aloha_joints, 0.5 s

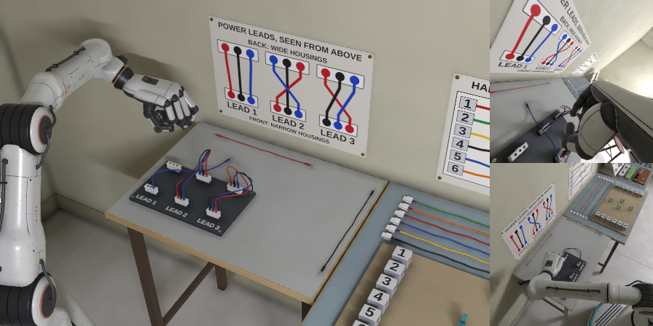R joints -42 28 78 -85 104 63, 631 256 969, 6 -30 -95, 68 -68 26, 5, tips 24 48 155, 25 86 157, 9 61 105, -14 57 94, -30 56 85. Torso joints 380. Base. Camera -66 -1007 2030, 45 62 -64, 78 -62 -6
[-0.738, 0.490, 1.361, -1.479, 1.808, 1.095, 0.04, 0.024, 0.048, 0.155, 0.025, 0.086, 0.157, 0.009, 0.061, 0.105, -0.014, 0.057, 0.094, -0.030, 0.056, 0.085, 0.380, 0.000, 0.000, 0.000]

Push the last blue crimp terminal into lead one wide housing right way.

[-0.576, 0.555, 1.260, -1.199, 1.607, 1.461, 0.04, 0.024, 0.048, 0.155, 0.025, 0.086, 0.157, 0.008, 0.062, 0.105, -0.014, 0.057, 0.094, -0.030, 0.056, 0.084, 0.380, 0.000, 0.000, 0.000]
